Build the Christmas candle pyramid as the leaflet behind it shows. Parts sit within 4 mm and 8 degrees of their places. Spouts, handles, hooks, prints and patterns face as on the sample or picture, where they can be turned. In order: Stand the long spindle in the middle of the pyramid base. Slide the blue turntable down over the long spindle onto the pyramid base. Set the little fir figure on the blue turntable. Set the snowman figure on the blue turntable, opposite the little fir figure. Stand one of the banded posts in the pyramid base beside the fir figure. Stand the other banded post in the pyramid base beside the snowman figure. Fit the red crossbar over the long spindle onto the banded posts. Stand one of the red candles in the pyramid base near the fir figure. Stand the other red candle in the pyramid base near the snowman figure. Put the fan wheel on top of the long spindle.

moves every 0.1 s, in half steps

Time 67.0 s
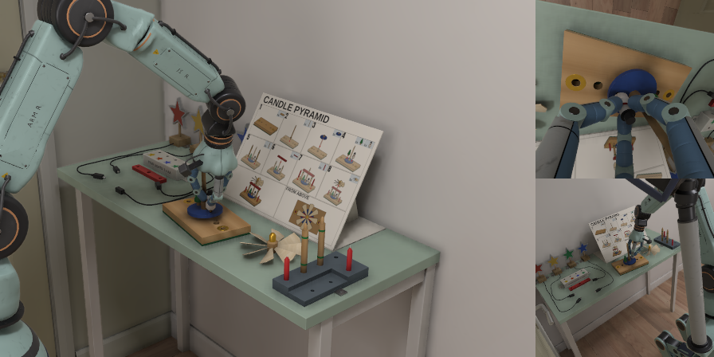C522 R468664619486595527468470590011t500488646i511506646m486507647e418556560

R502508496506500503500
R504508496509500507500
R503508494511500509500
R503508494511500507500
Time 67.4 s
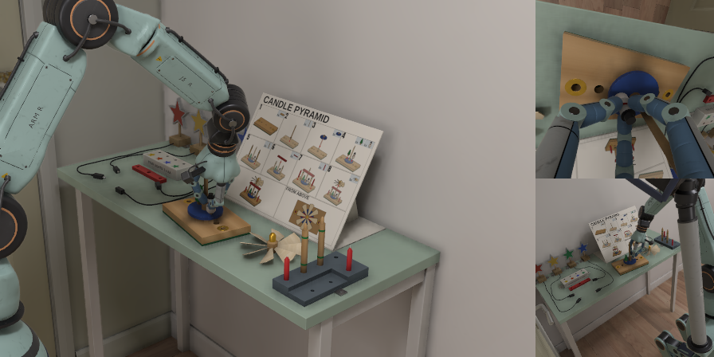C522 R469666618481593533470463588011t500488646i512506646m486508647e420557559

R504506496509500505500
hold
Rt499505497i490496495m510496495
R498502500t499506497i489495495m511496495
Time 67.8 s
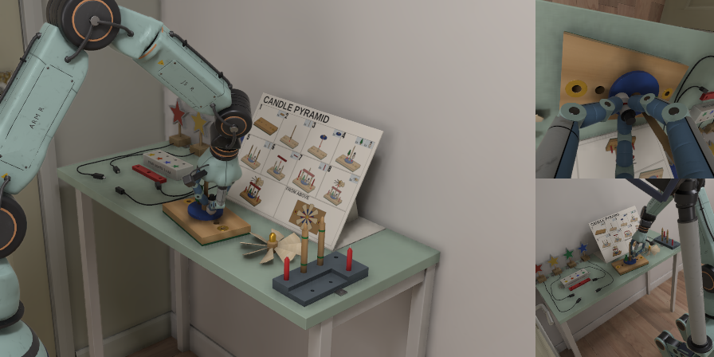C522 R469666617479591536471459586011t500489645i511506646m486508646e422557559

Rt499505497i490496495m510496495
R500502500t499504499i491496496m509496496
Rt499506497i487495493m512494494
R500506500t499508496i486494492m514493493
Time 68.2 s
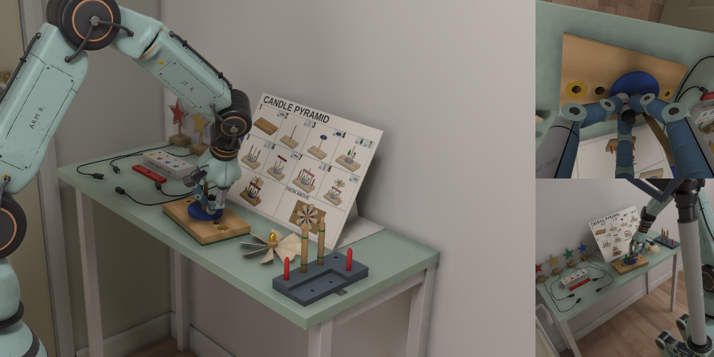C522 R469666617479591536471459586010t500489646i511506646m487508646e422557559

R498508502t499509495i484493491m516492492
R498508502t499510495i482492490m518491490
Rt499511494i482491489m518491489
Rt499511494
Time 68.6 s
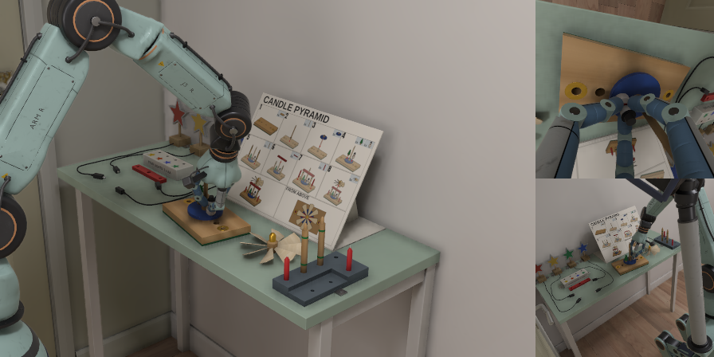C522 R469667617479591536471459586010t500490645i511506646m487508646e422557559

Rt499511494m518491490
hold
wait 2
R502502500t499508496i486493492m513493493
Rt500503499i495498498m505498498
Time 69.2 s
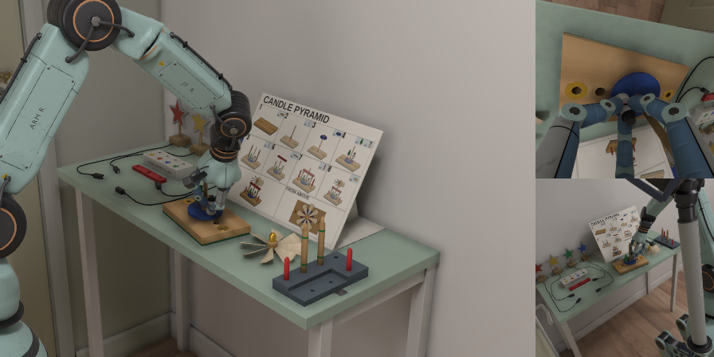C522 R469667617479591536471459586010t500490645i511506646m487508646e422557559

Rt500499500i501501500m499501500
Rt500497500i503502500m497501500
Rt500494500i504502500m496502500
Rt500487501i508505500m492504500
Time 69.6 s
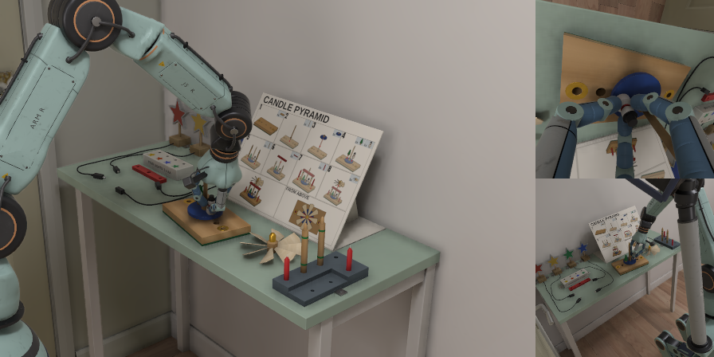C522 R469667617479591536471459586018t500485645i515509646m483510646e422557559

Rt500486501m494503500
Rt500492501i505503500m497501500
R500498500t500498500
R502490500t500501500
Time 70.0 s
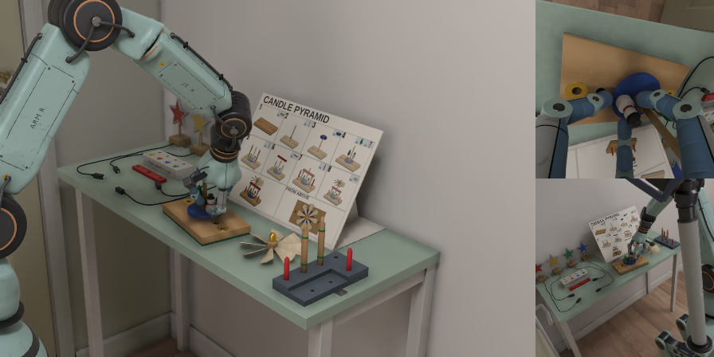C522 R469667617479591536471459586033t500475646i520512646m479512646e422557559

R504478498
R507462493
R511448489
R518440484498502500500t500503499i495497498m505497498
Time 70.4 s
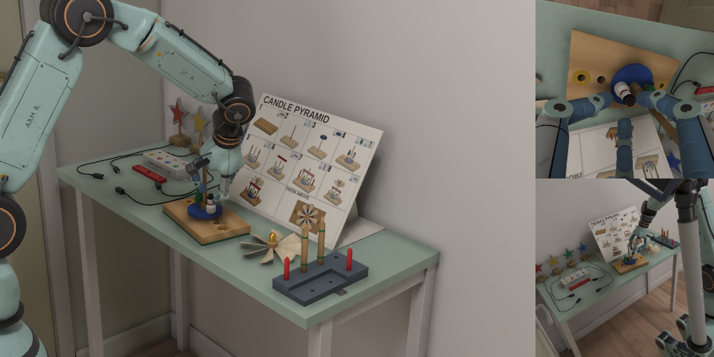C522 R471658615480591536471459586032t500476646i521512646m479512646e419555557

R528442477496506500500t500502500i499499500m502499500
R548456461490514501500t500504499i494496498m506497498
R567472445482522502500t500500501i501500501m499501501
R576482440480526500500t500503499i495497498m505498498
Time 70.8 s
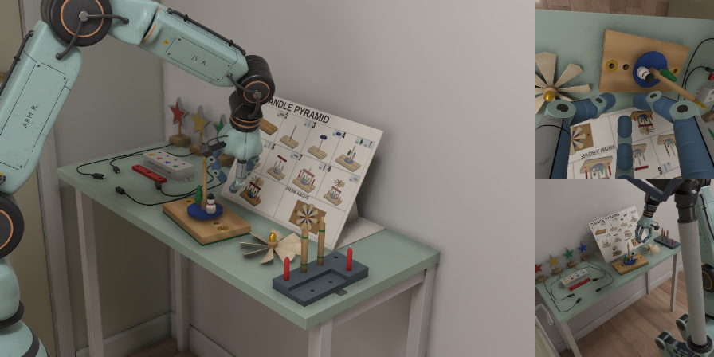C522 R483649605483594530483468593024t500479646i517510645m483510646e420555555

R578484438480528498500t500499501i503501501m498502501
R576486438480528498500m498501501
R574486440480526498500i503502502
R573486444482526498500
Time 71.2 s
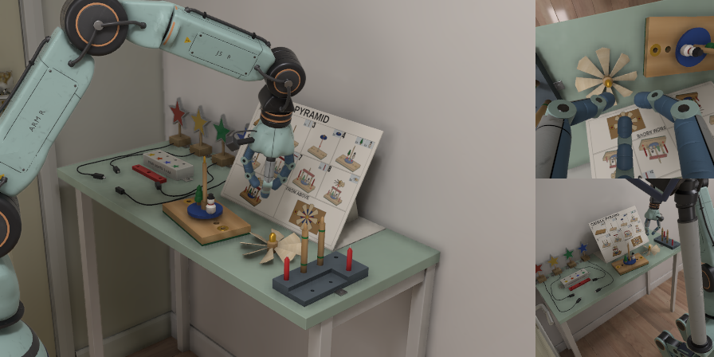C522 R500646591489598518502482598027t500478646i519511646m482511646e427558554

R571486444483526496500
R569486445483526494500
R565488447483524494500
R567488447485524493500
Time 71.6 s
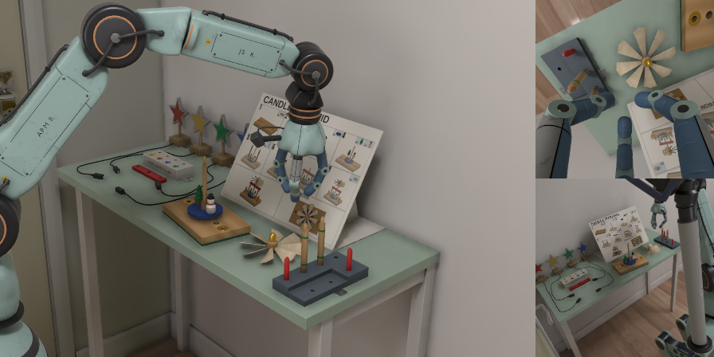C522 R516643579495600507521494598027t500478646i519511647m481511646e435563553

R563490449487524493500
R552504458489520495500
R537518472491514495500
R520524484
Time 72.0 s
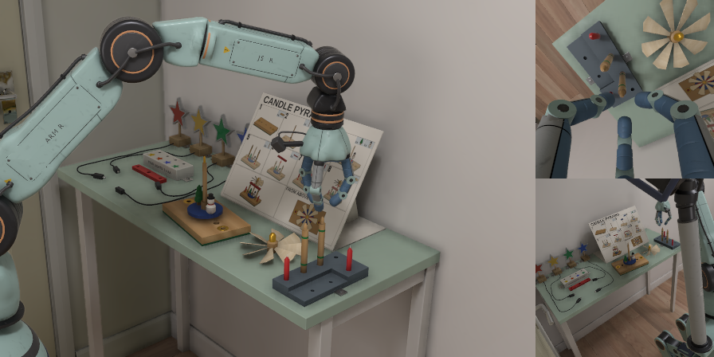C522 R526645570499600501534500594027t500478646i519511647m481511646e442569552

R506522495498502498500
R500514500
hold
hold
hold
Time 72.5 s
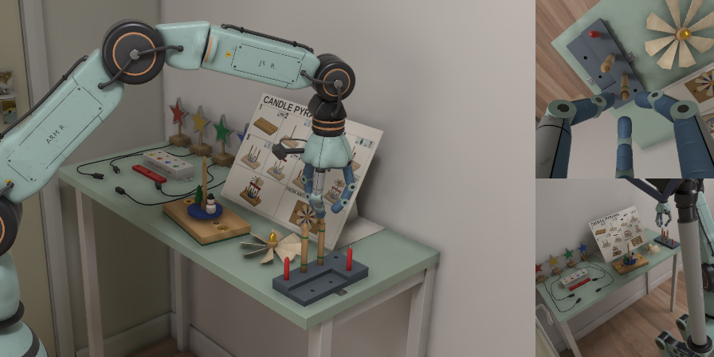C522 R526647570499600500534500594027t500478646i519511647m481511646e443569552

R498510500
R496524500
R496542502
R498560500
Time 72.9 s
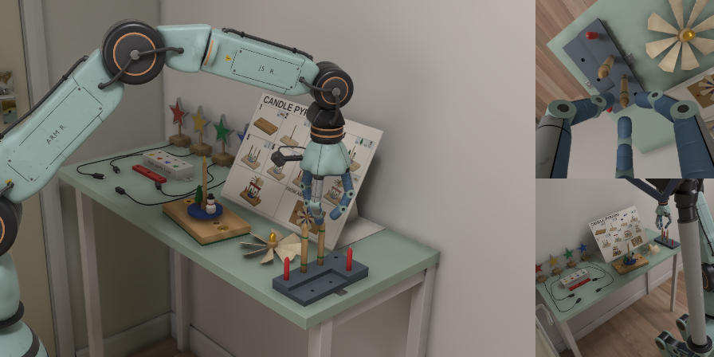C522 R526651570499600500534500594027t500478646i519511647m481511646e443570552

R500570500
R500572500
R500568500
R500558500
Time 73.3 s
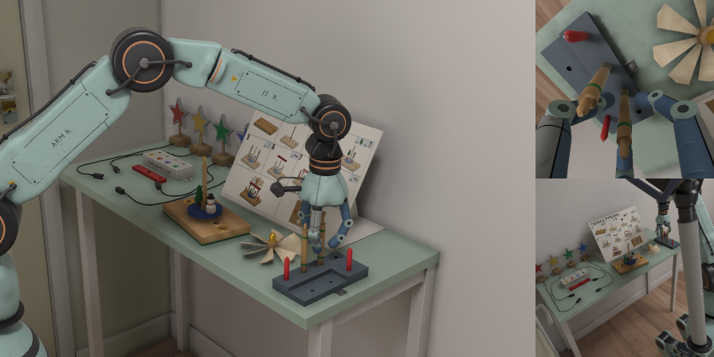C522 R526666570499600500534500594027t500478646i519511647m481511646e446574553

R500540500
R500526500
R500512500
R500504500
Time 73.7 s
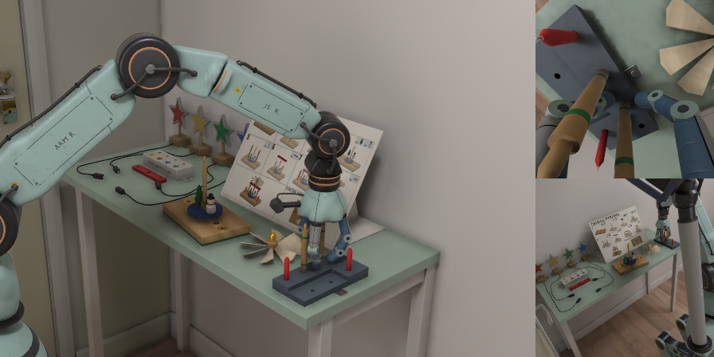C522 R526674570499600500534500594027t500478646i519511647m481511646e448576554

hold
Rt500505500i495497500m504498500
hold
Rt500505500i495497500m504498500
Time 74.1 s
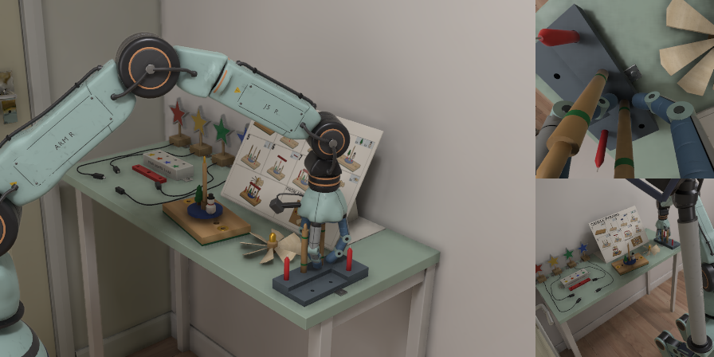C522 R526674570499600500534500594020t500482647i515509647m484509647e448576554

Rt500505500i495497499m504498500
Rt500505500i495497500m504498500
Rt500505500i495497500m504497500
Rt500505500i496497500m504497500
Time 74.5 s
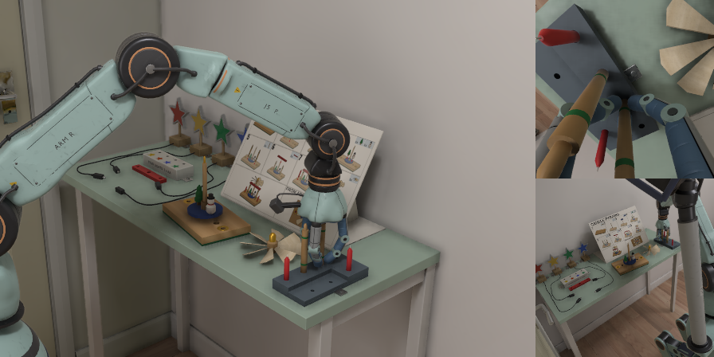C522 R526674570499600500534500594010t500488647i511506648m488507647e448576554

Rt500501500i498499500m501499500
Rt500504498i494497497m505497497
Rt500507496i490494494m509495495
R500500500t500509495i488493492m511494493
R500492500
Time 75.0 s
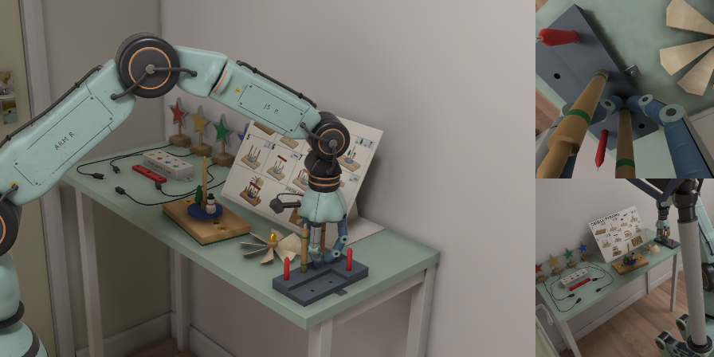C522 R526674570499600500534500594008t500488647i510506647m489506647e448576554

R500482500
R500470500
R500462500
R500468500
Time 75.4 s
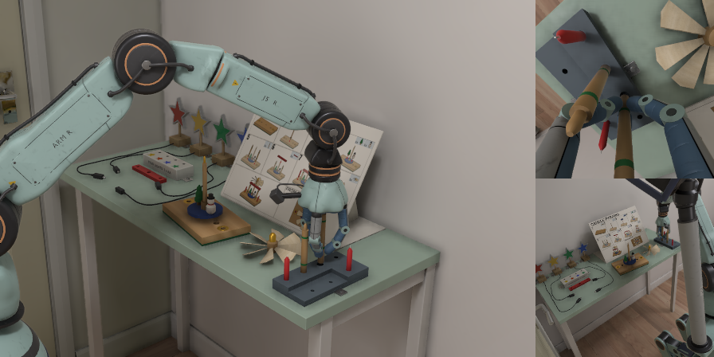C522 R526668570500600500534500594008t500489646i509506646m489506646e446574553

R500478500
R500488500
hold
hold
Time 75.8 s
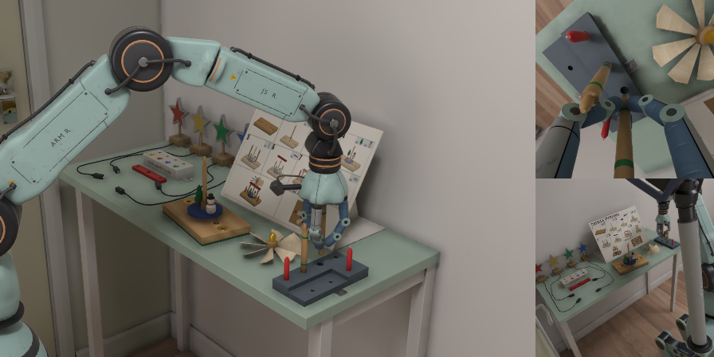C522 R526665570500600500534500594008t500489646i509506646m489506646e446573553

hold
R498490502
R498476502
R494454505
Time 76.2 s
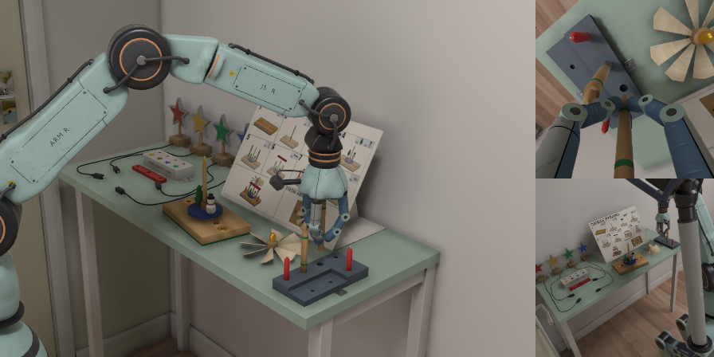C522 R525661570499600500534500594008t500489646i509506646m489506646e445572553

R493434507
R491414509
R489402511
R482400518500502500500
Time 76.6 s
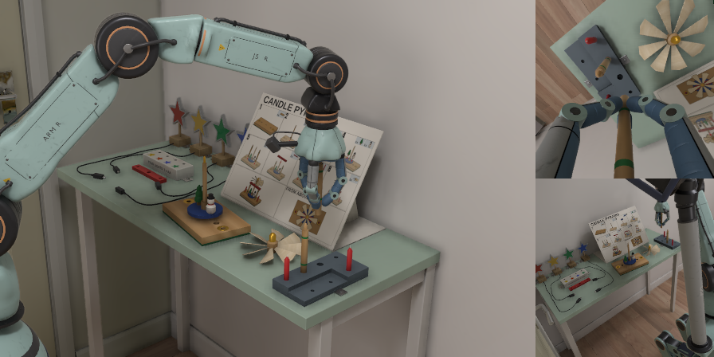C522 R523642573500600500534500594008t500489646i509506646m489506646e440567552

R473402527
R456414541
R443434554500502502500
R434460565
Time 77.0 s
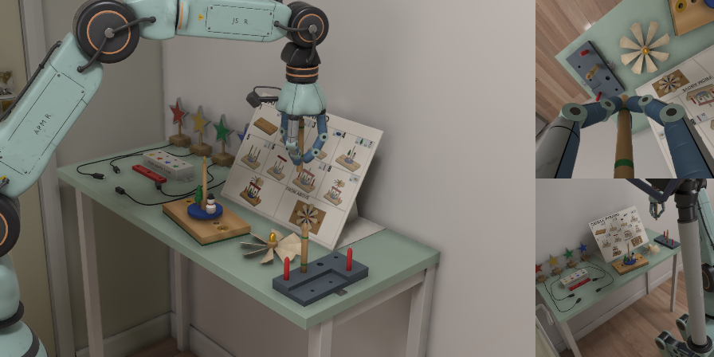C522 R513625583500600500536500593008t500489646i509506646m489506646e432561554

R427478572500502502500
R423490574
R421498574500502502500
R423500572
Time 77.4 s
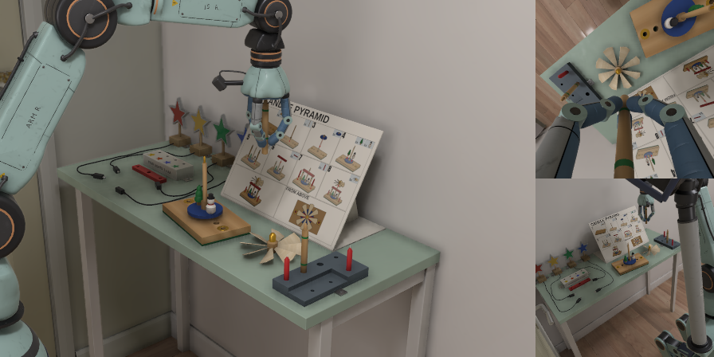C522 R496623599499600500537501593008t500489646i509506646m489506646e421556557

R425500574
R423500574500502502500i490493494
R423500574
R425504572502502500500
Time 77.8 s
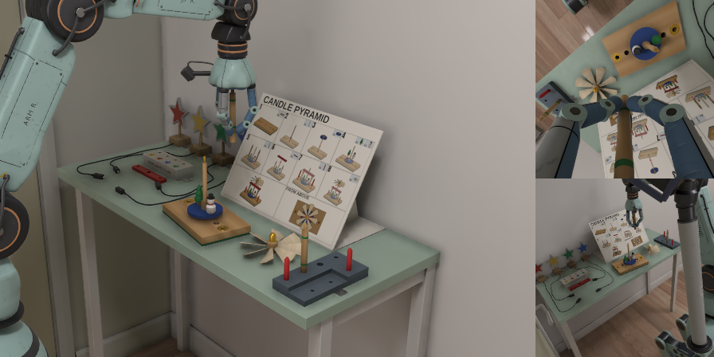C522 R481623614499600499538501592008t500489646i510505646m489506646e414554559

R427512572502502500500
R431526567502502502500
R438546559
R453562547500502502500
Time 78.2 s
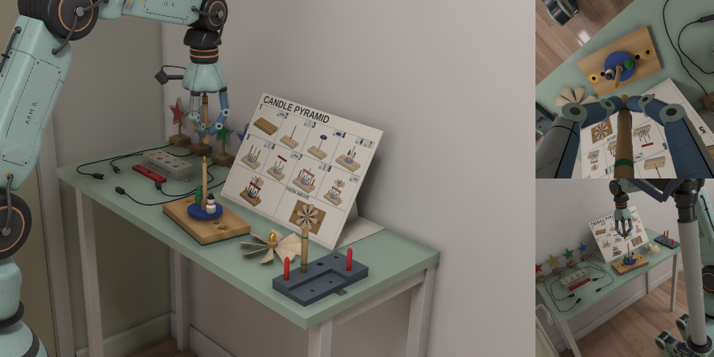C522 R464630630499600499540501592008t500488646i510505646m489506646e411553562

R465574536
R476584525
R485586514
R491586509
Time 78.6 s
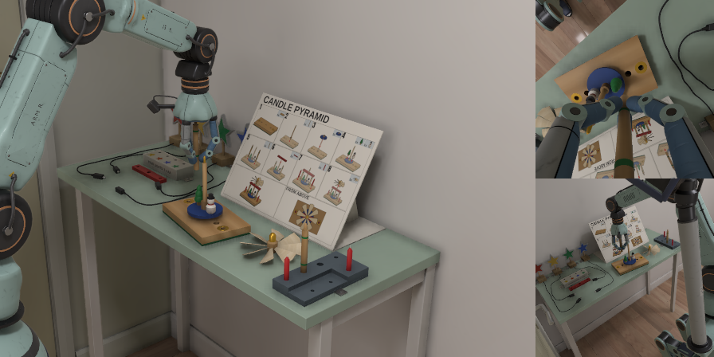C522 R459649634499600499540501592008t500488646i510505646m489506646e413556567

R493586507
R493580507502502500500
R494568505
R498550502
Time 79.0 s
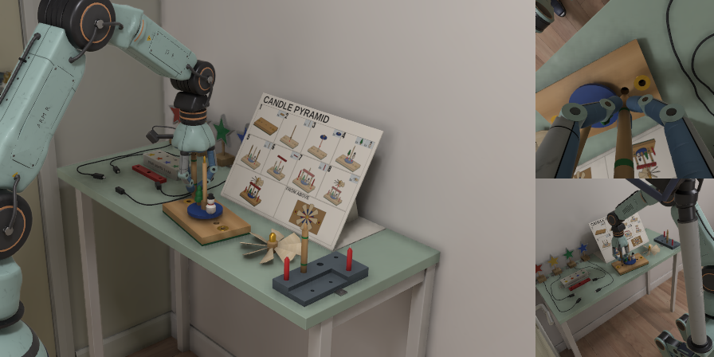C522 R458666636498600500541501591008t500488646i510505646m489506646e416560572

R500530500
R500512500
R500502500
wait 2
R500504500
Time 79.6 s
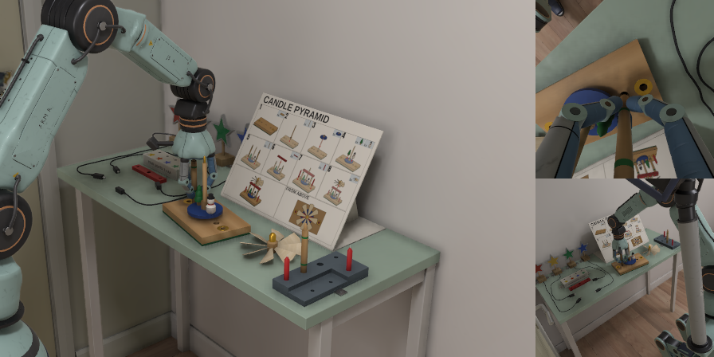C522 R458668636499600500541500591008t500488646i510505646m489506646e416561573

R500508500
R500508500500498502500
R500510500
R500510500
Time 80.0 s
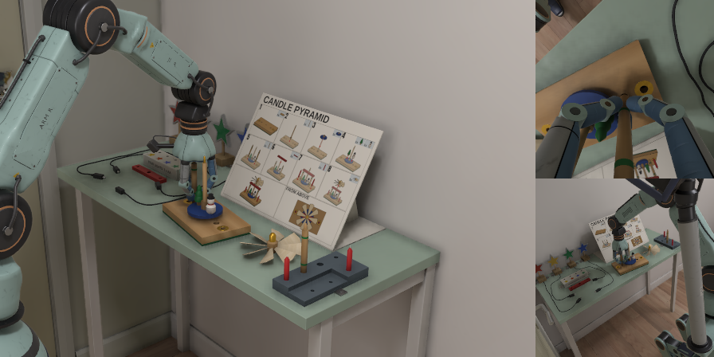C522 R458670636498600500540501592008t500488646i510505646m489506646e417562574

R500508500
hold
hold
hold
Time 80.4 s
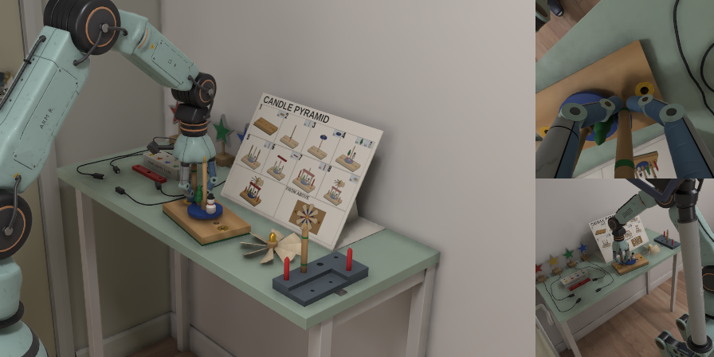C522 R458671636498600500540501592007t500489646i510505646m489506646e417562574

R500510500
R500516500
R500520500
R500526500
